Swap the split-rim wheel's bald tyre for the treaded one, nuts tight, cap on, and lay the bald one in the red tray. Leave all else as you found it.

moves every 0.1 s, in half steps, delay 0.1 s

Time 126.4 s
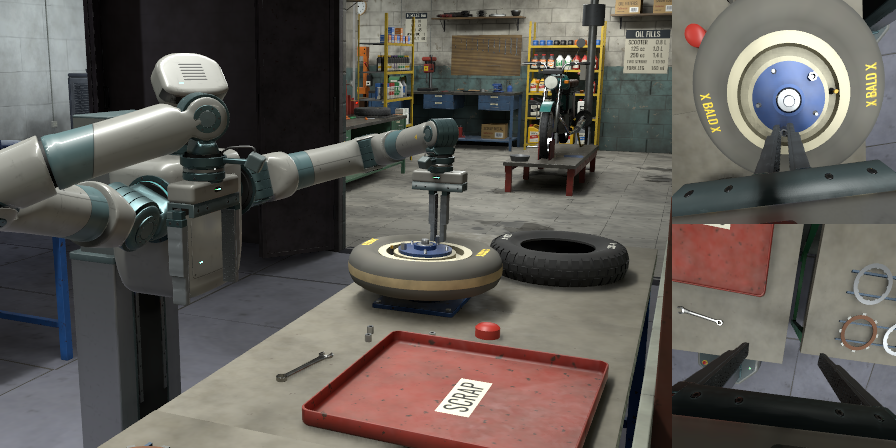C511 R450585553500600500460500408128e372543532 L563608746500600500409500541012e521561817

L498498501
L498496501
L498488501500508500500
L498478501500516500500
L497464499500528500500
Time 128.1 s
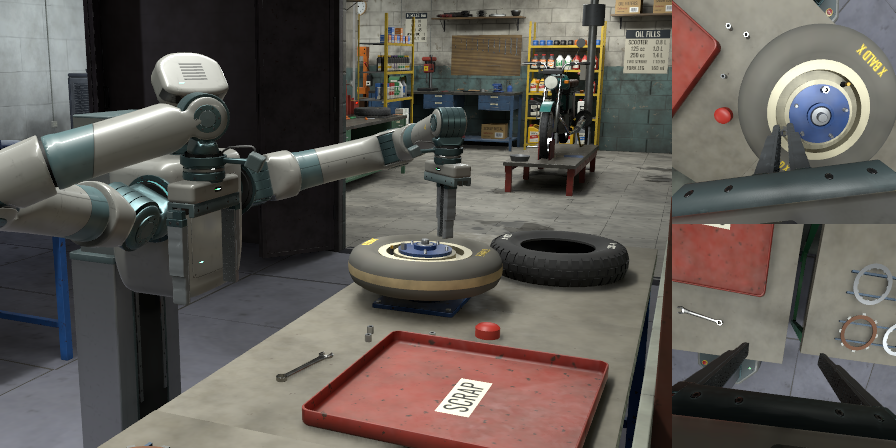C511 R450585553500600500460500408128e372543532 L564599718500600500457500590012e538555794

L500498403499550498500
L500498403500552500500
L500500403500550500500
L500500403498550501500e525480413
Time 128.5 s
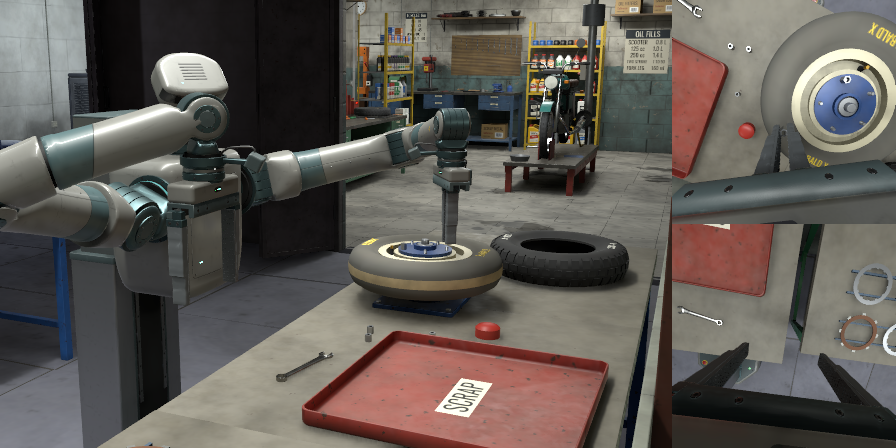C511 R450585553500600500460500408128e372543532 L564599701500600500487500599012e544553781

L500502403497550499500e520474416
L501506405497550499500
L500514408499550498500
L500528412499550498500
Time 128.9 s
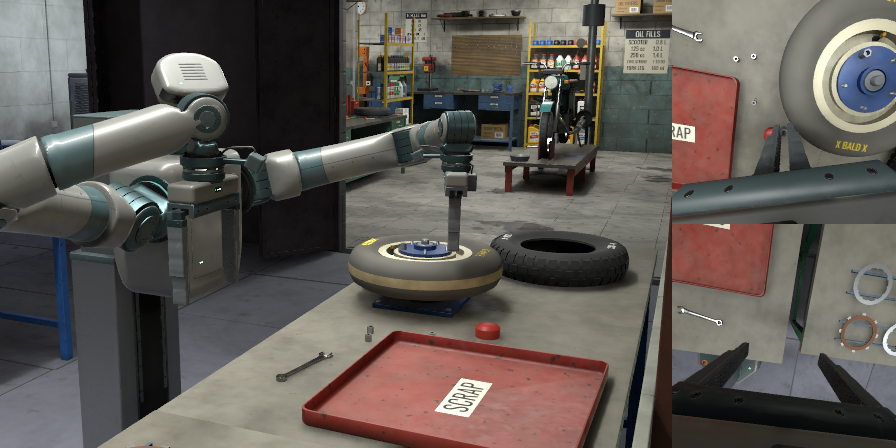C511 R450585552500600500460500408128e372543532 L565600685500600500514500599012e547549767

L501542419499550498500
L499560431497550499500
L500572446497550499500
L500584464500550500500
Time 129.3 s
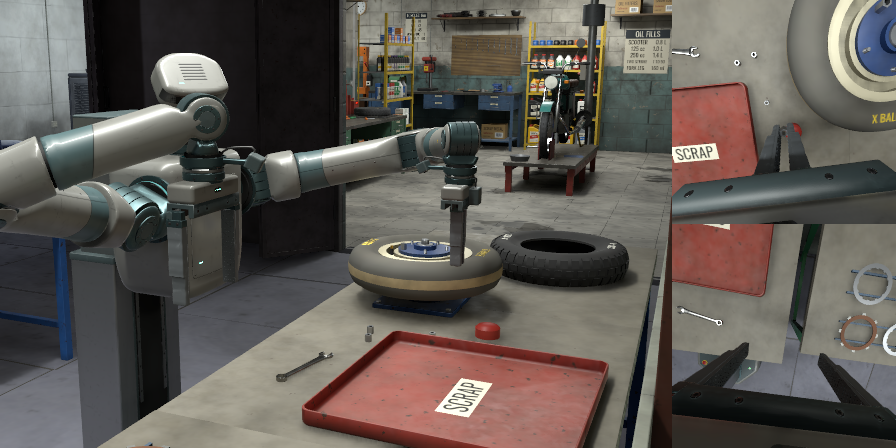C511 R450585552500600500460500408128e372543532 L565606672500600500541500591012e550552755

L500590478500550500500
L499594489500550500500
L498594496497550499500
L498592501497550499500
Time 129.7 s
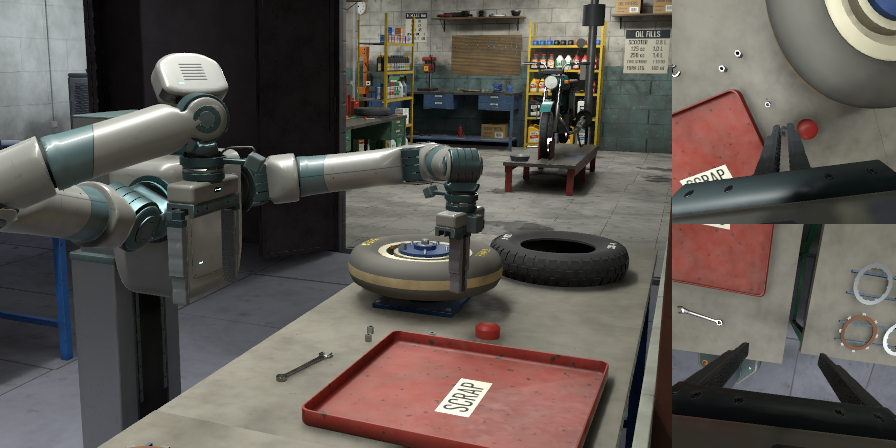C511 R450585552500600500460500408128e372543532 L565620667500600500564500577012e552560750

L499588503497550499500
L499580503500552500500
L498568501500550500500
L498552501500542500500
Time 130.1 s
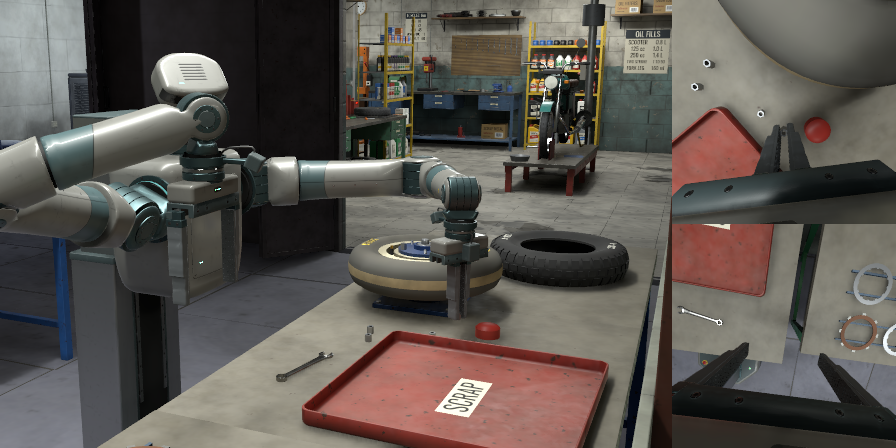C511 R450585552500600500460500408128e372543532 L565632667500600499581500559012e552569751

L498538501500534500500
L499528503e500512496
L499522503e500508496
L499516503499504498500e500502500
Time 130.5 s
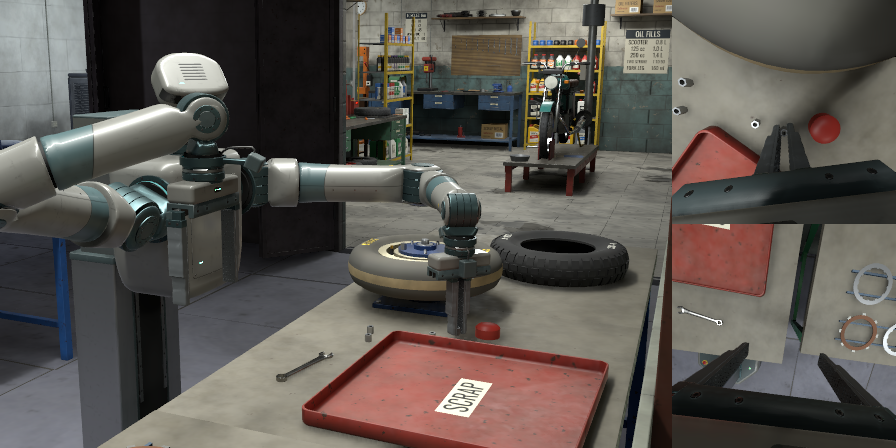C511 R450585552500600500460500408128e372543532 L565641666500600500592500538012e552573751

Le500502500
hold
hold
hold
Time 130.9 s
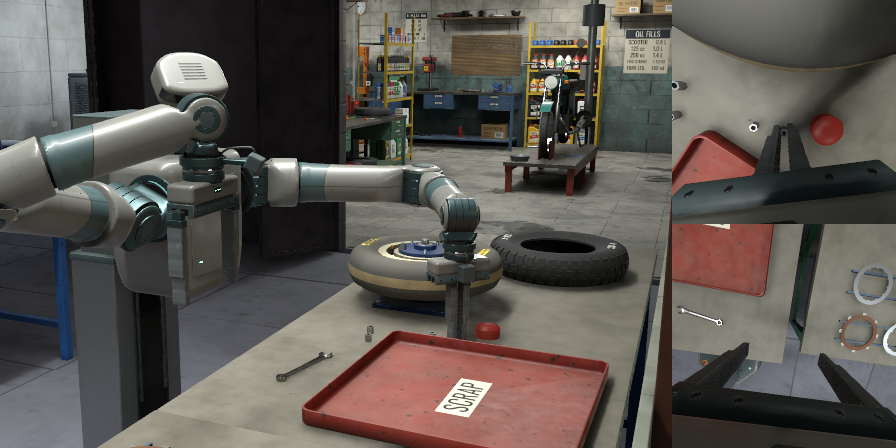C511 R450585552500600500460500408128e372543532 L565644666500600500593500536012e552573751

hold
L499498503500500500510
hold
hold
hold
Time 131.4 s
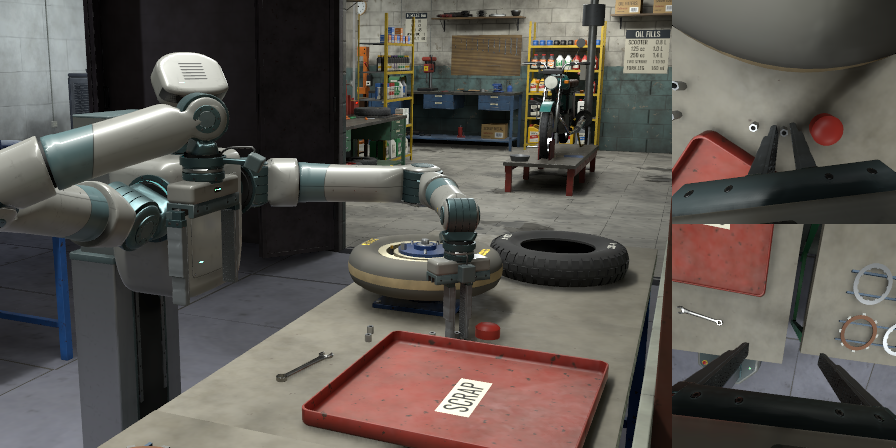C511 R450585552500600500460500408128e372543532 L565644667500600500593500536022e552573751

L498492501500504500500
L498480501500512500500
L498464501500522500500
L499446503500534500500
L499430503500544500500
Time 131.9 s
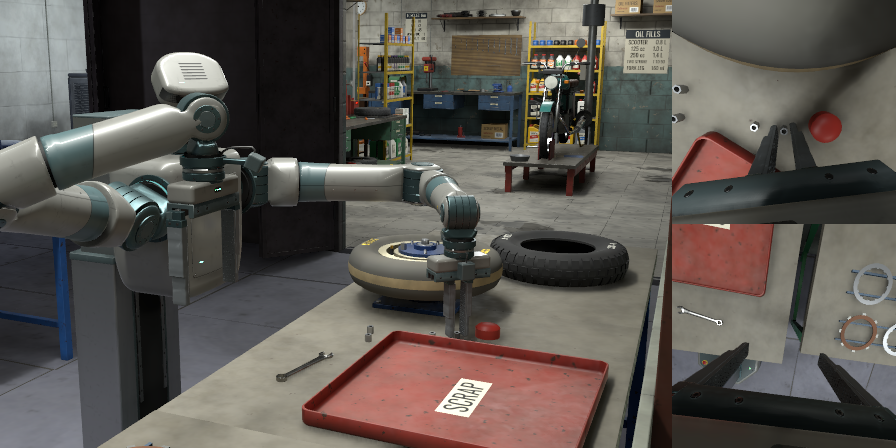C511 R450585552500600500460500408128e372543532 L565641666500600500595500532022e552571751

L499418503500548500500
L499410503500550500500
L499406503500550500500
L497404504500550500500
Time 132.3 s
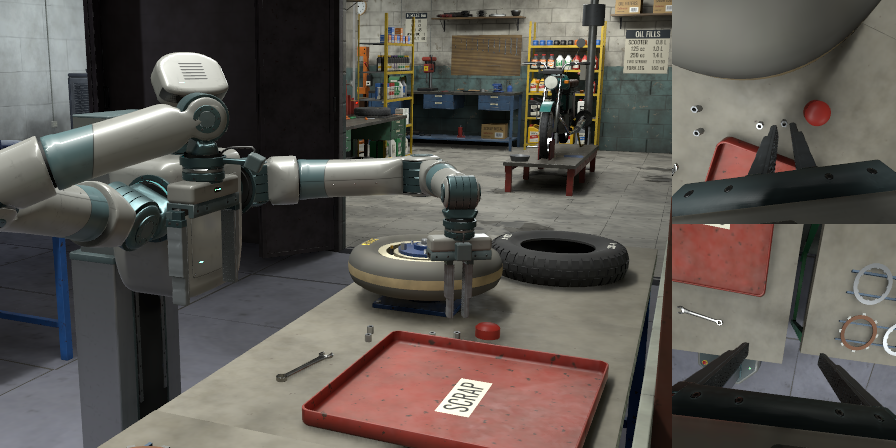C511 R450585552500600500460500408128e372543532 L565630667501600500600500508022e552566751

L498404505500550500500
L495406512500550500500
L491408522500550500500
L485416537500550500500
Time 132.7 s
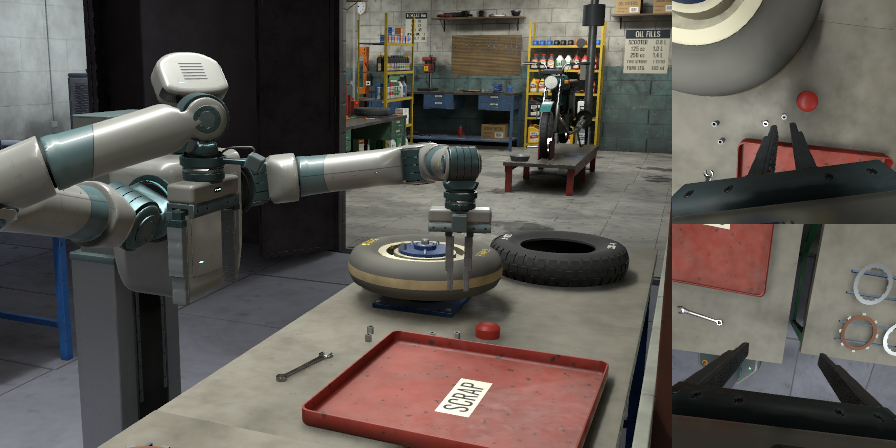C511 R450585552500600500460500408128e372543532 L565615667501600500598499480022e551558751

L480426553500550500500
L475442569501550502500
L473456579501550502500e485480568
L469472585501550502500e479470578
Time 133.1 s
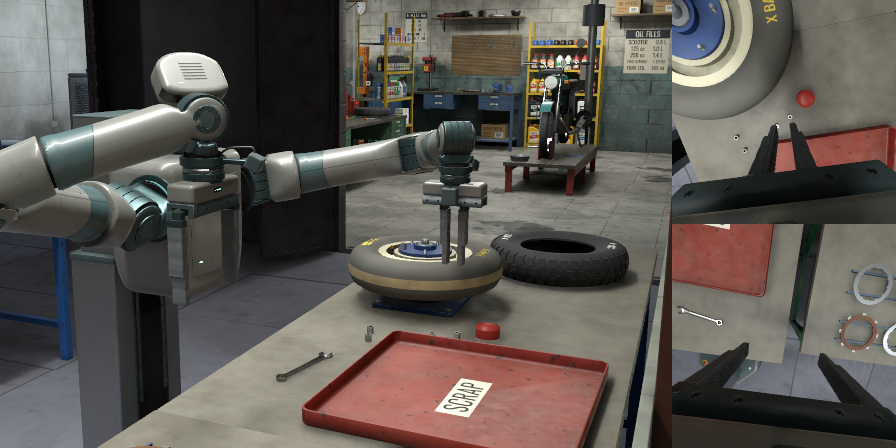C511 R450585552500600500460500408128e372543532 L562603674501600499589499454022e550553757

L467482589500550500500e475474584
L465490590500550500500
L464496592500550500500
L466498591501550502500
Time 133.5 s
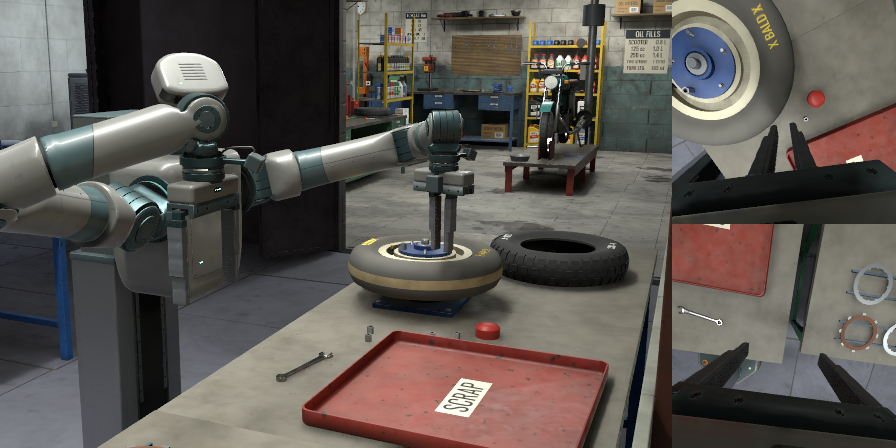C511 R450585552500600500460500408128e372543532 L557599687500600499573499431022e547549770

L466500591501550502500
L466500591501550502500
L466500591500550500500
L466498591502550499500
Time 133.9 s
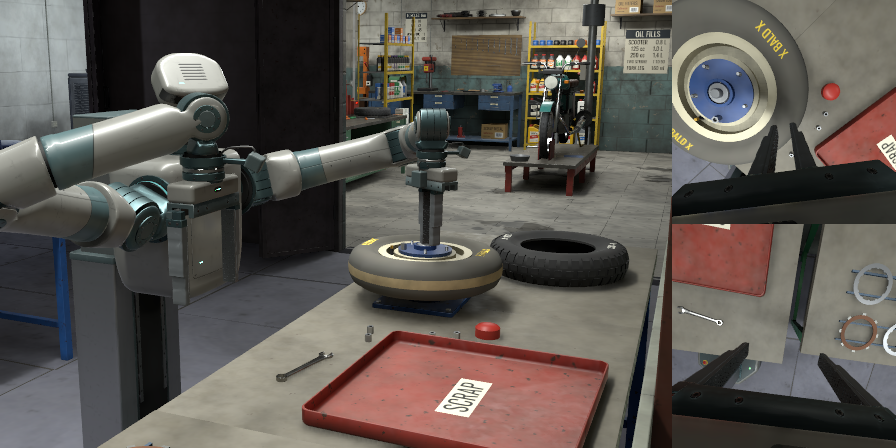C511 R450585553500600500460500408128e372543532 L552599701500600499551499414022e542552784

L466498591502550499500
L466500591503550501500e457512578
L466500591501550502500
L466500587501550502500
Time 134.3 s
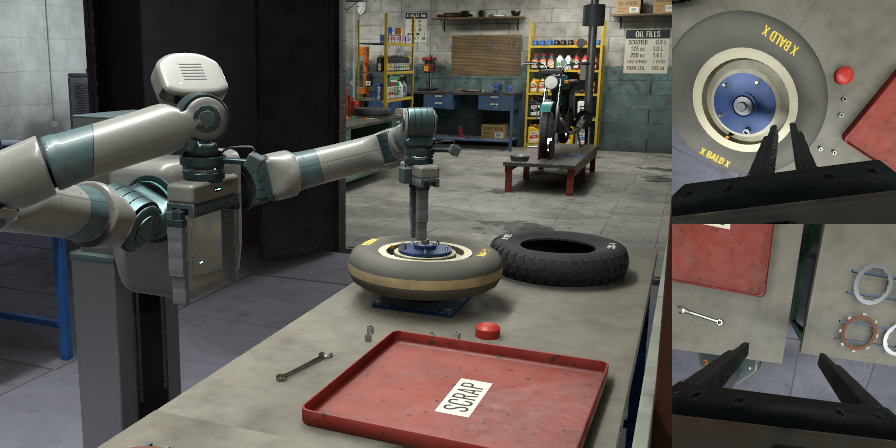C511 R450585553500600500460500408128e372543532 L548599714501600499529499404022e536555797

L467502582500550500500
L475510569500550500500
L480520553500550500500
L486530534501550502500
